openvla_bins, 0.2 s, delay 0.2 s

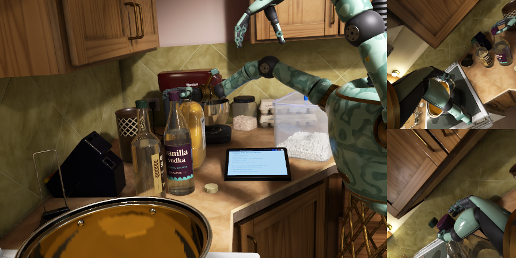R -66 -111 1187, -42 23 -88, -90 -5 42, 46, tips 13 10 104, 18 68 106, 3 68 105. L 153 -201 837, 7 96 26, 100 -8 2, 81, tips 13 10 103, 18 -89 104, 3 -89 105. Camera 1448, -7 -96 -26

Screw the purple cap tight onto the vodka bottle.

128 128 128 128 128 128 144 128 128 128 128 128 128 128 128 128 128 128 128 128 128 128 255 128 128 128 128 128 128 128 128 128
